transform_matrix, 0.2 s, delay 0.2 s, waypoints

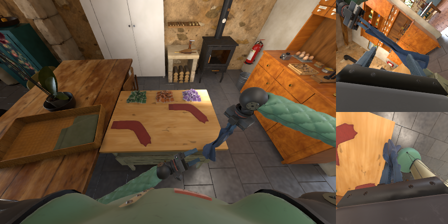R 448 -320 1101, 0 1 -100, -86 -51 -1, 8. L 364 -166 944, 33 -92 21, -25 -30 -92, 84. Base. Head 0 50. Camera 134 -4 1610, 64 0 -77, 0 -100 0
right matrix: 0.511 -0.860 0.004 0.448 -0.860 -0.511 0.008 -0.320 -0.005 -0.008 -1.000 1.101; gripper: 0.008
left matrix: -0.910 -0.252 0.330 0.364 -0.250 -0.303 -0.920 -0.166 0.332 -0.919 0.213 0.944; gripper: 0.084
base: 0.000 0.000 0.000
head: -0.002 0.872

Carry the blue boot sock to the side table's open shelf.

right matrix: 0.512 -0.859 0.008 0.449 -0.859 -0.512 0.007 -0.320 -0.002 -0.010 -1.000 1.100
left matrix: -0.630 -0.605 0.487 0.361 -0.305 -0.384 -0.872 -0.159 0.714 -0.698 0.057 0.894
